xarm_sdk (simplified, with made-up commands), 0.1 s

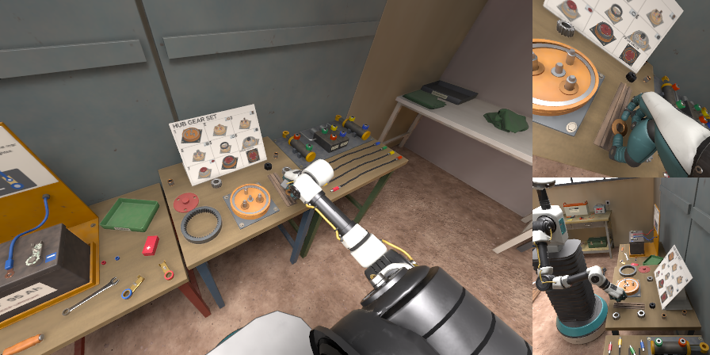R 475 -423 44, 0 1 -100, 99 -15 0, 16, tips 17 25 107, 18 66 108, 6 45 63, -10 43 56, -22 41 51. Base. Camera 93 -49 662, 58 -39 -72, -53 -85 3
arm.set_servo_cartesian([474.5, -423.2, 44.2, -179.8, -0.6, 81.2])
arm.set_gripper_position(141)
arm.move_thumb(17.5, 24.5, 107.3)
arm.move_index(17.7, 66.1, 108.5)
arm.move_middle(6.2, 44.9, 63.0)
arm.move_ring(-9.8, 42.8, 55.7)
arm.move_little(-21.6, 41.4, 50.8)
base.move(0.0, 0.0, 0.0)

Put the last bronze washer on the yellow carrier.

arm.set_servo_cartesian([473.7, -421.1, 55.3, -180.0, 0.0, 82.2])
arm.set_gripper_position(6)
arm.move_thumb(16.9, 30.4, 104.1)
arm.move_index(19.2, 56.3, 104.3)
arm.move_middle(6.2, 44.4, 63.6)
arm.move_ring(-10.2, 42.2, 55.9)
arm.move_little(-21.1, 40.9, 51.5)
base.move(0.1, -0.2, 0.0)
